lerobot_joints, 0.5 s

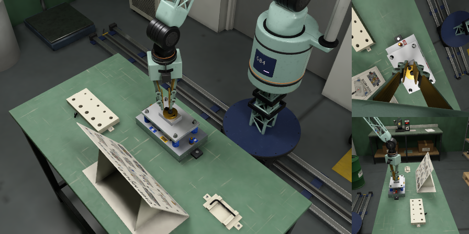R joints 2 38 110 -1 33 123, 753 -33 154, 0 -1 -100, -82 57 0, 21. Torso joints 167. Base. Camera 1390 741 1198, -44 -50 -75, -74 67 -1
{"j1.pos": 2.4, "j2.pos": 37.6, "j3.pos": 109.5, "j4.pos": -1.0, "j5.pos": 33.1, "j6.pos": 123.3, "grip.pos": 12, "t1.pos": 166.5, "forward.pos": 0.0, "left.pos": 0.0, "turn_left.pos": 0.0}

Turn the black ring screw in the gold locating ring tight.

{"j1.pos": 2.5, "j2.pos": 38.2, "j3.pos": 108.1, "j4.pos": -0.8, "j5.pos": 34.0, "j6.pos": 75.0, "grip.pos": 10, "t1.pos": 166.5, "forward.pos": 0.0, "left.pos": -0.1, "turn_left.pos": 0.0}
